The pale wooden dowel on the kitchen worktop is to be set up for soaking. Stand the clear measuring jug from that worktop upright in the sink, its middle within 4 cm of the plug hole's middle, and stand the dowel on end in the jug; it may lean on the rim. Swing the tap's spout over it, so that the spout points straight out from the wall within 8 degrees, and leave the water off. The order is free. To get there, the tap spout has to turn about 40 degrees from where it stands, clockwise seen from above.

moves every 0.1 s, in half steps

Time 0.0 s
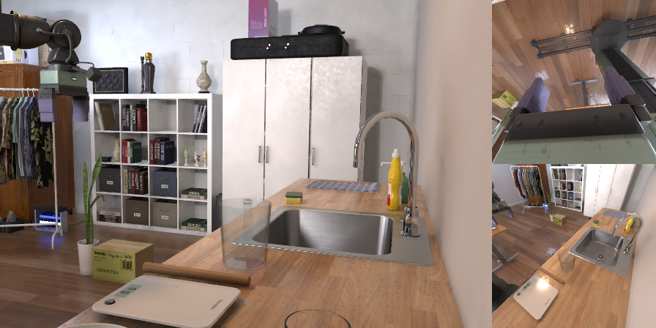C506 R396504510500600500467500406094e376455495

hold
B500502500
B500509500
B500517500
B500526500
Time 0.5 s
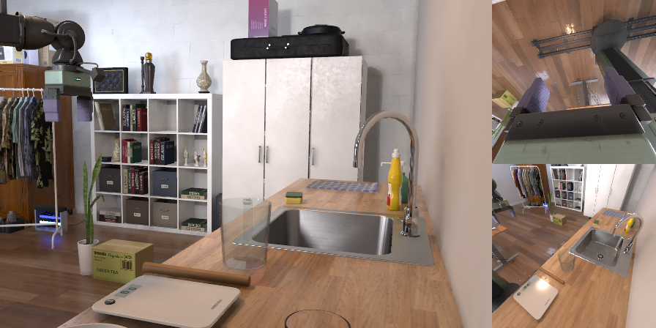C506 R398504515500600500466500406094e378455498

B500534500
B500542500
B500548500
B500553500
B499558500
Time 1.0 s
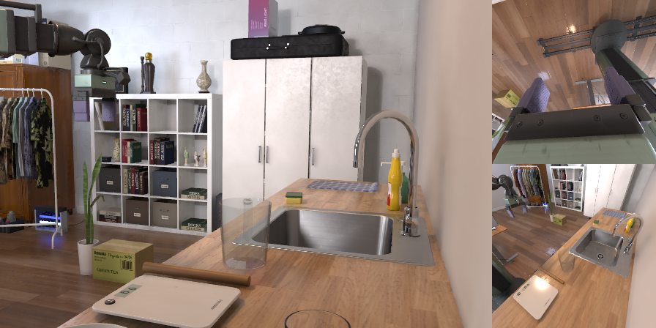C506 R407504539500600500466500406094e386455521

B499563501
B500566501
B500567500
B500568500
B500568500
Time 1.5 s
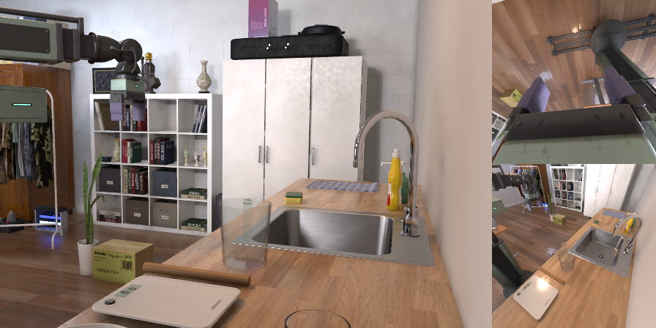C506 R419504574500600500467500406094e398455555

B500567500
B500565500
B500561500
B500556500
B500551500
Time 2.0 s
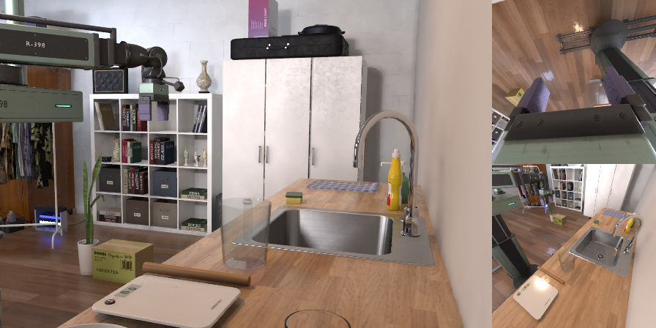C506 R430504607500600500467500406094e409455589

B500545500
B500538501
B500531501
B500523500
B500514500
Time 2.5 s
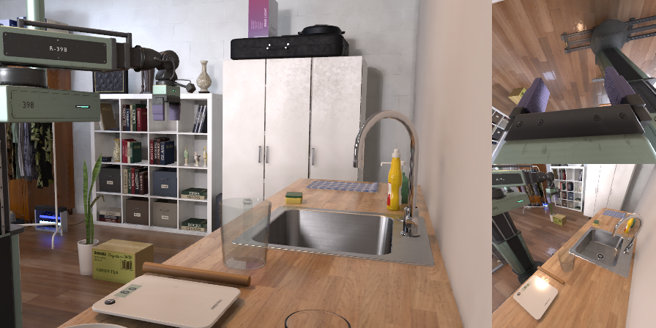C506 R436504624500600500467500406094e416455608

B500506500
hold
hold
hold
hold
hold
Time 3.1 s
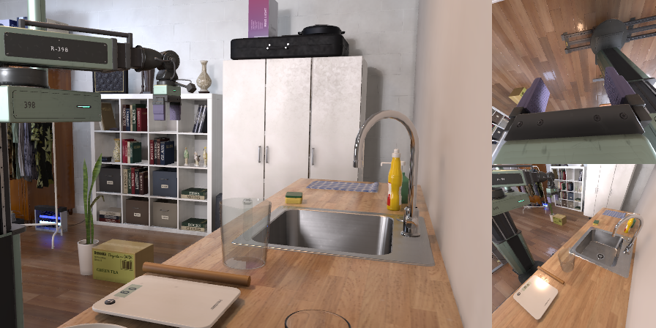C506 R436504624500600500467500406094e416455609

R500506500e500506500
R500518500e500518500
R500532500e500532500
R500544500e500540500
R500554500e500544500
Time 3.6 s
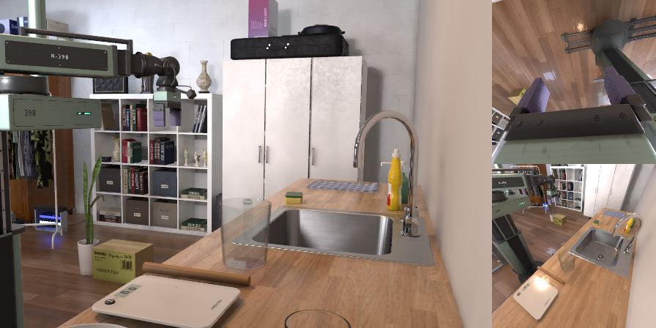C506 R436510624500600500467500406094e416461609

R500556500e500544500
R500556500e500542500
R500556500e500542500
R500554500e500542500
R500556500e500542500
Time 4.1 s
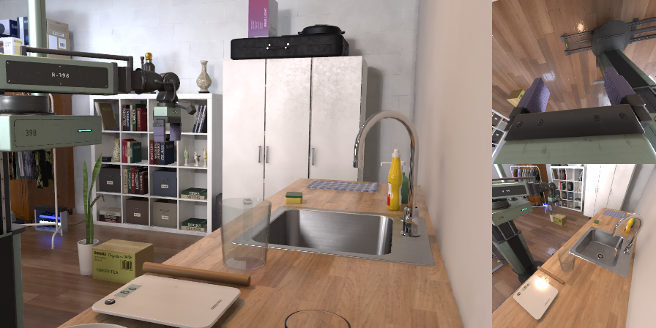C506 R436523624500600500467500406094e416474609

R500554500e500542500
R500556500e500542500
R500556500e500542500
R500554500e500542500
R500548500e500542500
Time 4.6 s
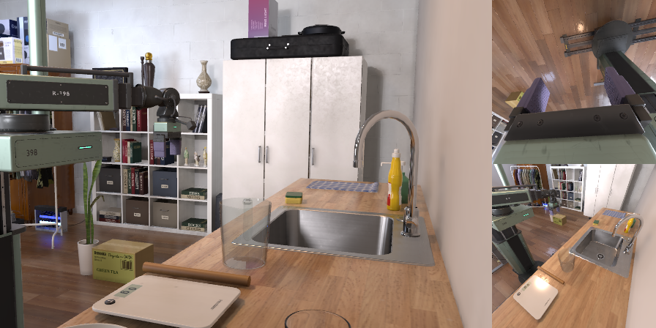C506 R436535624500600500467500406094e416486609

R500534500e500534500
hold
R500502500
hold
hold
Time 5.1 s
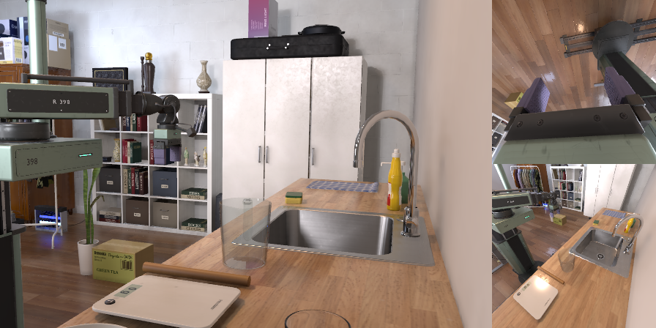C506 R436540624500600500467500406094e416491609

R507500478500506500500
R517500453500512500500
R529500430502518500500
R534500414502524498500
R536500406500526498500
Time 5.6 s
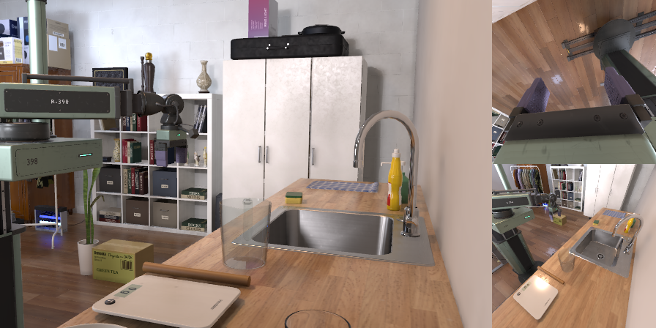C506 R443540607500600502452502412094e420491597

R536500406500526500500
R538500406500526500500
R538500406498526498500
R536500406498526498500
R536500406500526498500
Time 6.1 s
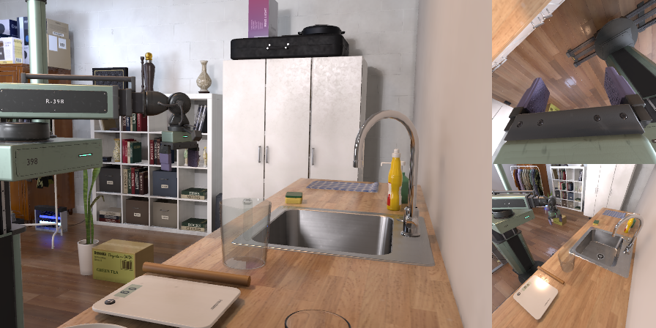C506 R453540581501600503432503427094e427491577

R538500404500526498500
R538500406498526498500
R538500406498524498500
R538500406498524498500
R538500406498524500500
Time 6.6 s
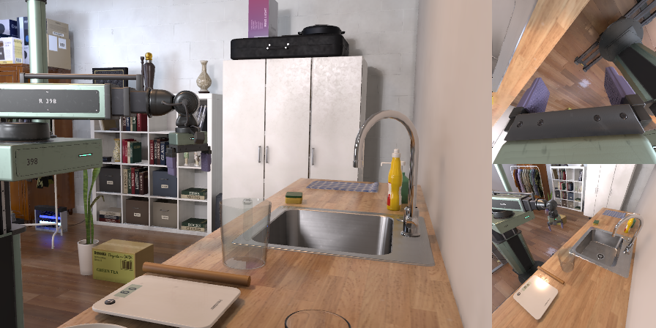C506 R464540555503600503416504445094e436491556

R538500406498522500500
R538500406500520498500
R538500404500520498500
R538500404498520498500
R538500406498520498500
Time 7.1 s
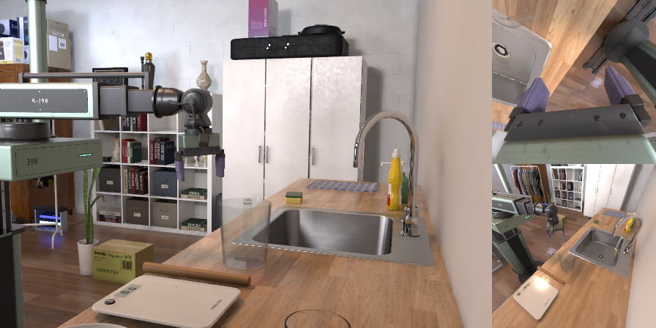C506 R474540529505600503407505463094e446491536

R538500406498518498500
R538500406498516498500
R538500406500516498500
R536500408500516500500
R531500420498512500500
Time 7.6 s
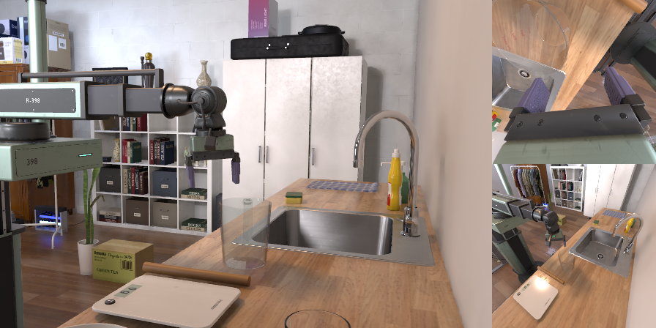C506 R484540504506600502403506478094e457491514

R526500436498508498500
R519498453498506498500
R512500469498506500500
R507500482
R505500492
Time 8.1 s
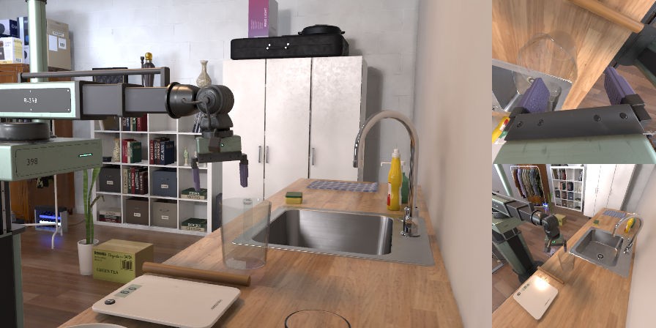C506 R488540494507600501402507482094e462491504

hold
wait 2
R500504500
R500516500e500516500
R500532500e500532500
R500546500e500540500
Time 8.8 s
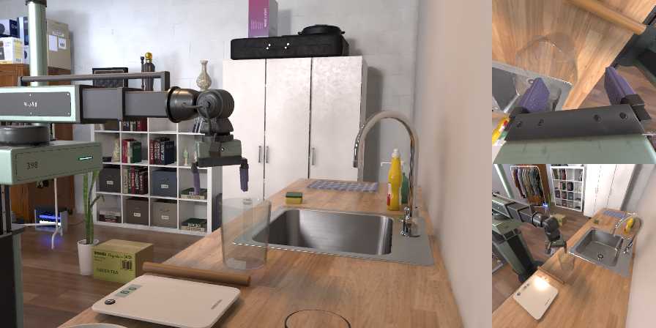C506 R488543494507600501402507482094e462495504

R500556500e500544500
R500556500e500544500
R500556500e500542500
R500550500e500542500
R500540500e498540500
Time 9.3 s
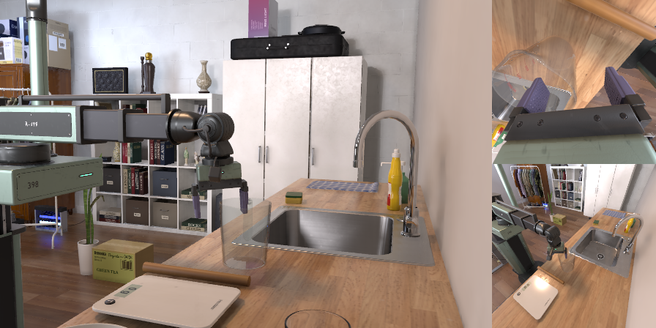C506 R488556494507600501402507482094e462507504

hold
hold
hold
R502500500500500500460
R504500498502500500460
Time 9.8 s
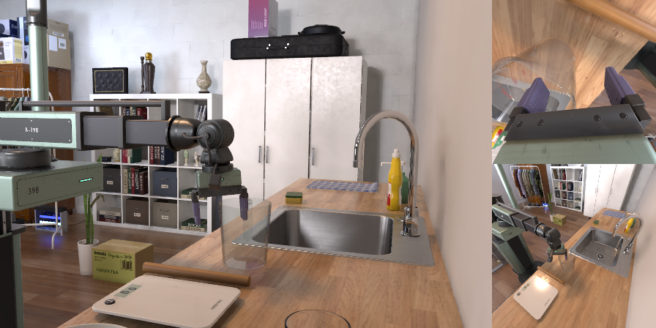C506 R488558494507600501402507482094e462510504

R502500498502500500460
hold
R500500500
R500500500498500500460
R500500500500500500460
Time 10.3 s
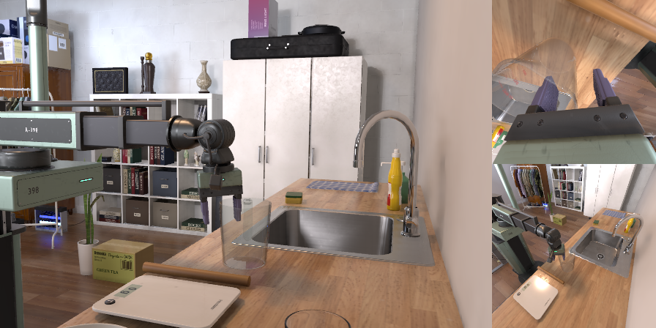C506 R489558494507600501402507482054e463510504

R500500500500500500460
R500500500500500500460
R500500500500500500460
R500500500500500500461
hold
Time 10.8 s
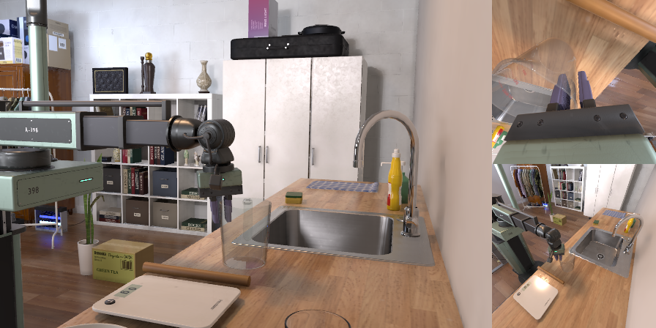C506 R489558494507600502402507482010e463510504

hold
hold
R500496500
R500482500e500482500
R500468500e500468500
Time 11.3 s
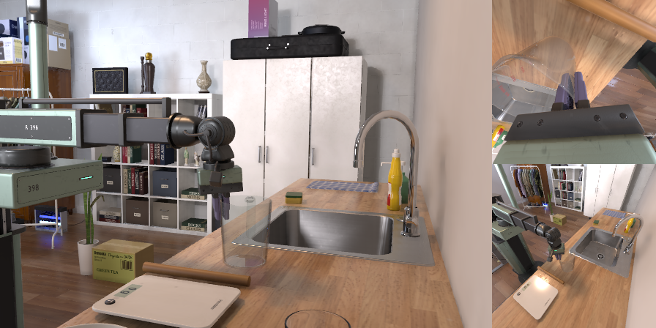C506 R489556494506600501402507482007e463508504

R500464500e498464500
R500472500e498474500
hold
R500500500500500498500
hold
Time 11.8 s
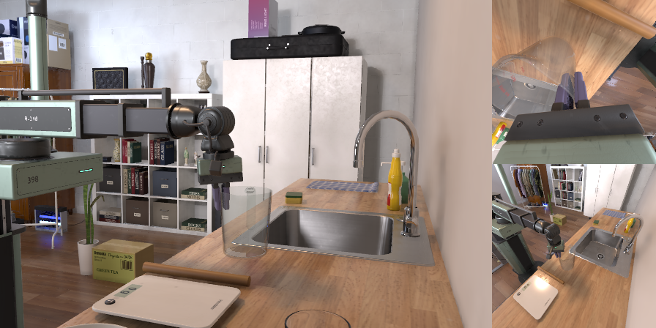C506 R489551494507600502402507482007e462503504

R500500500
hold
R506498504
R521498521500496500500
R538500538500492500500
R554500558500488500500
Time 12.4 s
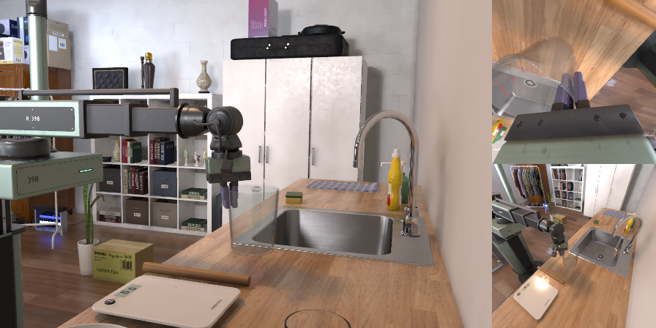C506 R495551500506600501403507478007e467503507

R566500568500486498500
R569500573500486498500
R570500573502486498500
R572500571502488498500
R572500571500488500500
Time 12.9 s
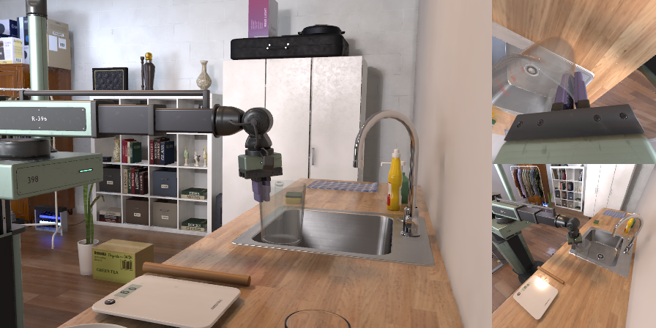C506 R514551520506600502406507466007e484503523

R570500573500488500500
R570500573502488498500
R570500571502490498500
R570500571500490498500
R570500573500490498500
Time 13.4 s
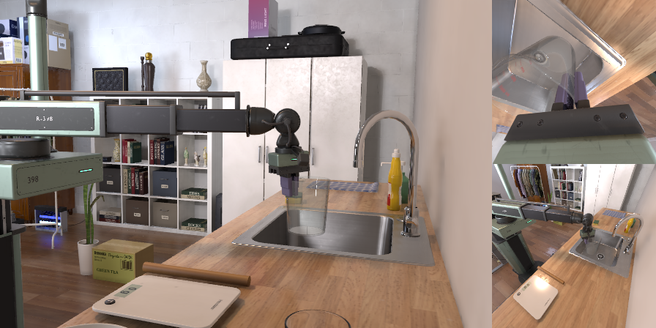C506 R533551541506600503411507456007e504503540

R570500573502490498500
R570500571502492500500
R570500571500492500500
R572500571500492498500
R568500566502492498500
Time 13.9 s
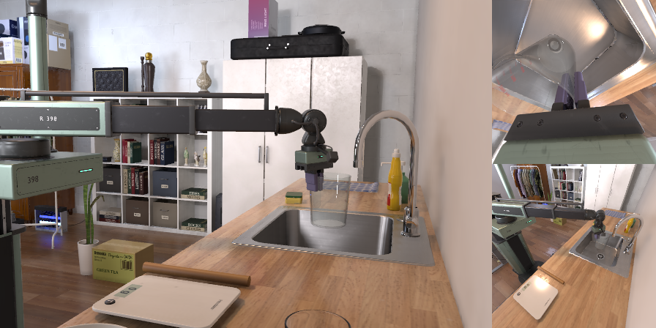C506 R553551561506600503414507449007e523503557

R555500556502494498500
R541500543500496498500
R530500532
R521500521500498500500
R509500511
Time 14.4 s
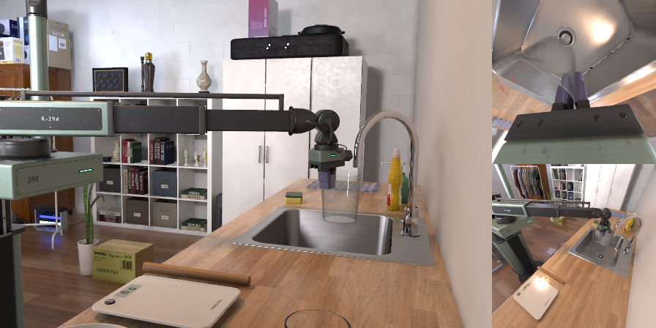C506 R562551570506600504416507446007e534503567

R502500502
hold
hold
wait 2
R500504500
R500512500e500514498
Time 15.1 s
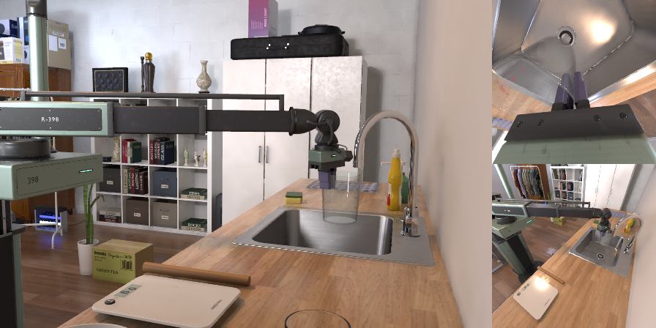C506 R562552570506600504416507446007e535503567

R500524500e500524498
R500534500e500536498
R500544500e500540500
R500552500e500542500
R500554500e500544500
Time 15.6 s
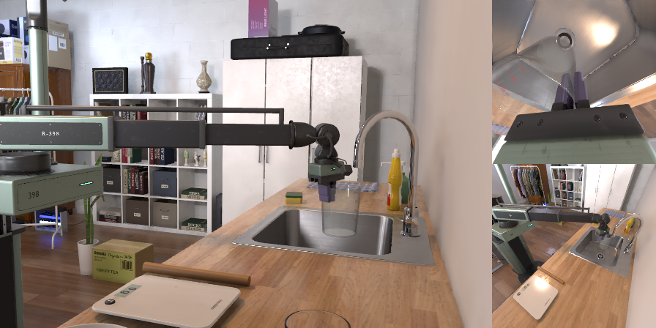C506 R562562570506600503416507446007e535512567

R500554500e500542500
R500556500e500542500
R500554500e500542500
R500554500e500542500
R500556500e500542500
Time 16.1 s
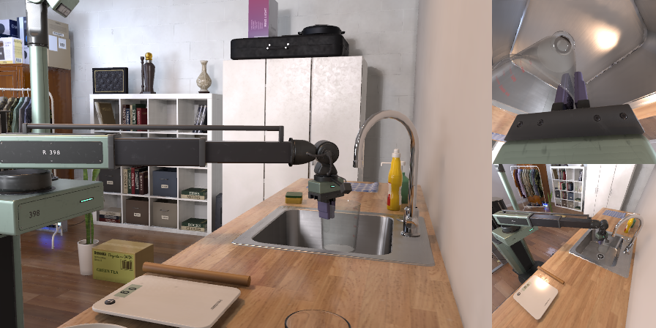C506 R562575570506600503416507446007e535525567

R500556500e500542500
R500554500e500542500
R500554500e500542500
R500556500e500542500
R500554500e500542500
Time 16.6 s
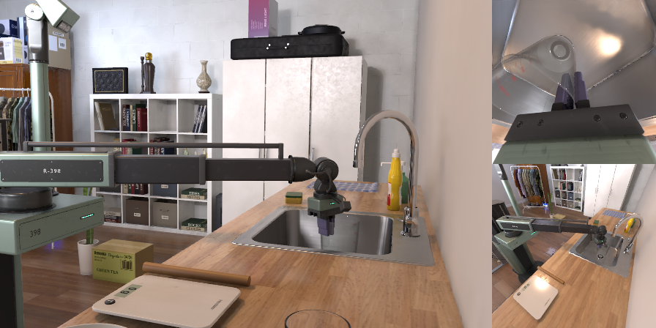C506 R562587570506600503416507446007e535537567

R500554500e500542500
R500554500e500542500
R500552500e500542500
R500546502e498542500
R500536502e498536498
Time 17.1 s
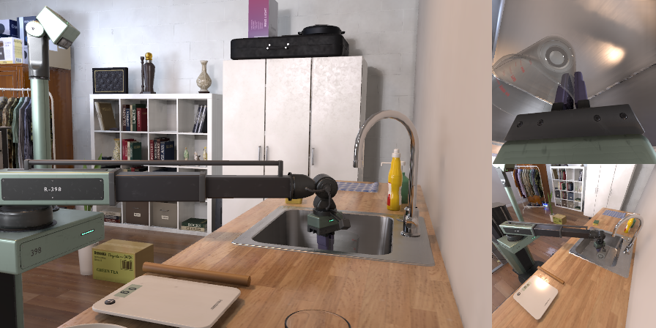C506 R562600570506600504416507446007e535550567

R500520500e498520498
hold
hold
hold
R500502500500500500540
R500502500500500500540
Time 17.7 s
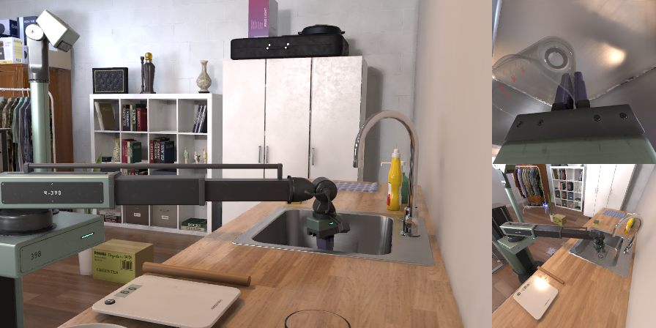C506 R562601570507600504416508446007e534552567

R500502500500500502540
R502502500500500502540
R500500500500500500533
hold
R500500500
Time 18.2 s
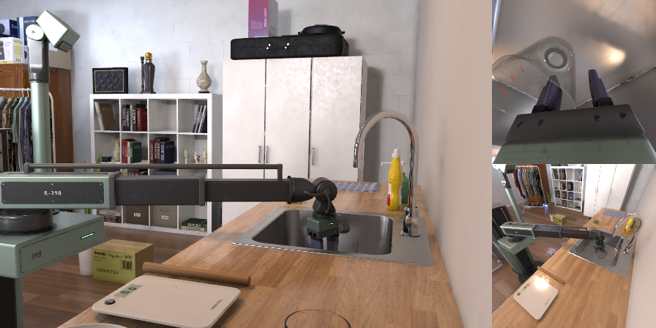C506 R562601570506600504416507446048e534553567

hold
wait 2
R500498500
R500490500e502490500
R500474500e502476500
R500460500e500462500
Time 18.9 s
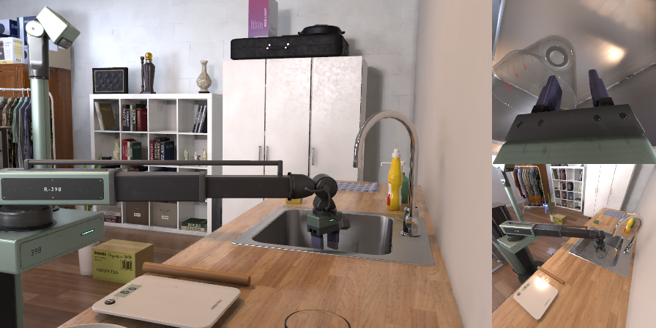C506 R562597570506600504416507446048e534550567

R500448500e500456500
R500444500e500456498
R500444500e500458498
R500444500e500458500
R500446500e500458500
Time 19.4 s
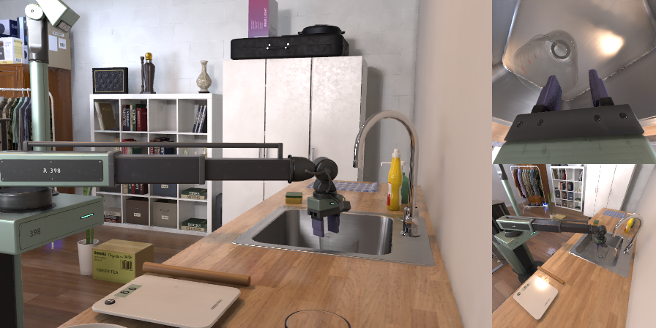C506 R562585570506600504416508446048e534537567

R500444500e500458500
R500448500e500458500
R500458500e502458500
R500476500e502476500
hold
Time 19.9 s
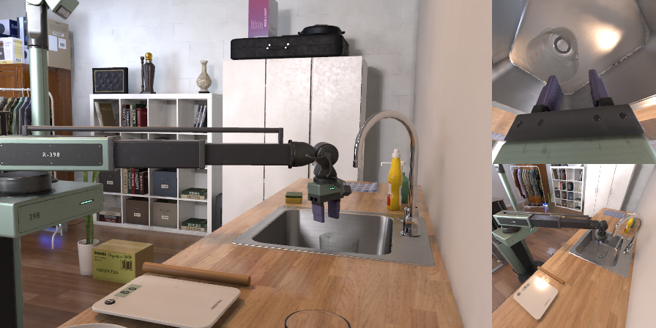C506 R562575570506600504416507446048e534526567

hold
R483500485498494498493
R462498468498488496500
R441498452496484494500
R430500441495480492500
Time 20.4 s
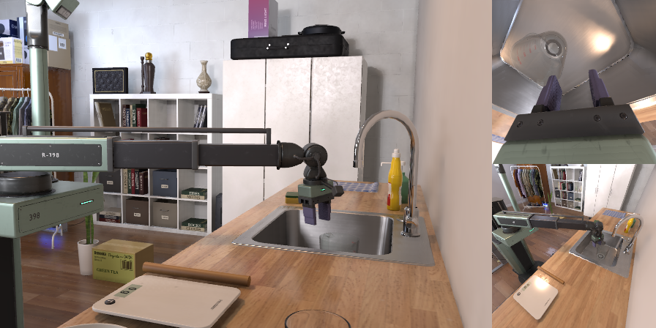C506 R553575562510599503422509438048e525527562

R426498439495480490500
R426498437495480492500
R424498437493480492500
R424498435493482492500
R426498435492482494500
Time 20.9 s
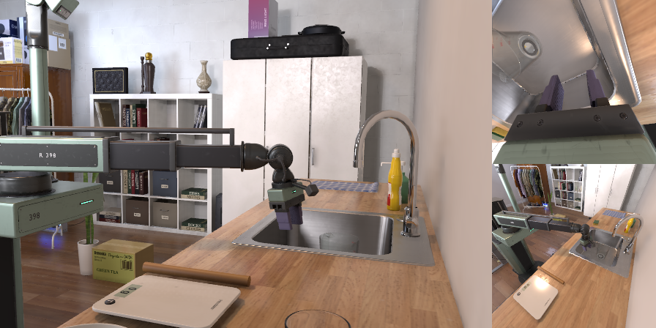C506 R532574544519598500437512423041e500527548

R426498435490482493500
R426498435490484493500
R426496435490484493500
R426498435488484493500
R426496435488486495500
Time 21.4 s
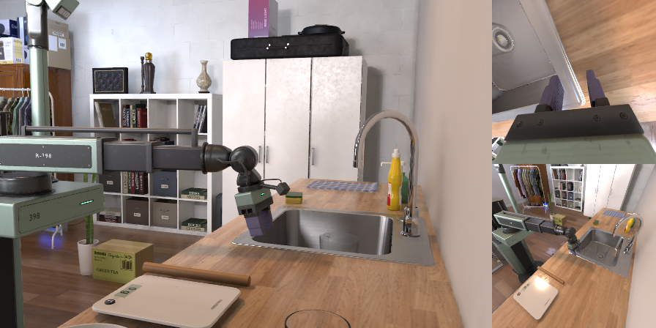C506 R511574526526596494451508413041e476527534

R426496435488488495500
R428496433488488495500
R426496433488488497500
R426496433486490497500
R426496435486492497500
